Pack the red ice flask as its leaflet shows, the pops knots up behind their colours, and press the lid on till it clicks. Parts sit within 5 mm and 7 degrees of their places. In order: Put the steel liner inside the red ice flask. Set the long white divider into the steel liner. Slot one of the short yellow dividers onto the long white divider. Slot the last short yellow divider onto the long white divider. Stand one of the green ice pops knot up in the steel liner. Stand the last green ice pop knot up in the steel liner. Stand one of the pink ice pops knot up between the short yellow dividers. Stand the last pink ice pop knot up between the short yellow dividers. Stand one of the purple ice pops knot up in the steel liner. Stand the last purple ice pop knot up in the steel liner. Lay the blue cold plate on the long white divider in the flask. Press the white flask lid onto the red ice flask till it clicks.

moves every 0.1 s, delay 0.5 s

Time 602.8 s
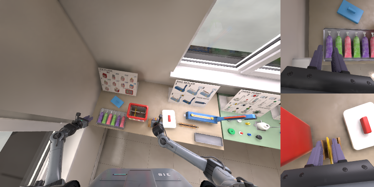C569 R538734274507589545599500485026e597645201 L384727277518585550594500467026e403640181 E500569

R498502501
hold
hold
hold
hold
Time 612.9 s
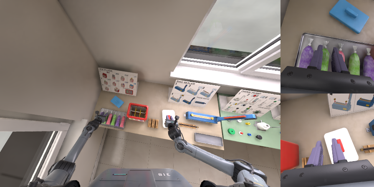C569 R567720279511577563599500484026e620630203 L408759294512579560598500481026e405645206 E500569

L500505505e506500513
L501503502
hold
L500500500
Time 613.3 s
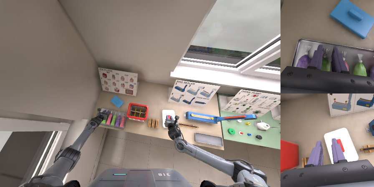C569 R566720279511577563599500484026e620630203 L408764300512579560598500481026e408645218 E500569

hold
hold
L500501501500499500497
L500502502500500500496
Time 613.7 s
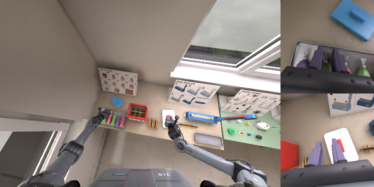C569 R566720279511577563599500484026e620630203 L408766302512579560598500481026e410645222 E500569

hold
L500500501500500500497
hold
L500500500500500500497
L500500500
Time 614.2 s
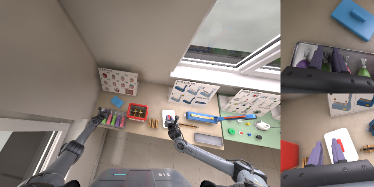C569 R567720279511577563599500484026e620630203 L408766302511579560598500482022e411646223 E500569

L500500500500500500497
hold
hold
L500491498500500500496
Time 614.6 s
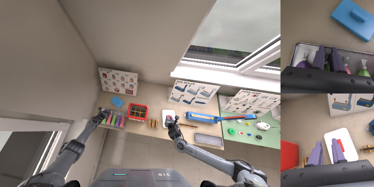C569 R567720279511577563599500484026e620630203 L408766302511579560598500482016e411646223 E500569

L499481496500500500509
L496470490
L496461487
L496459479497500500500
L495461472492500501500
L494468468488500502500
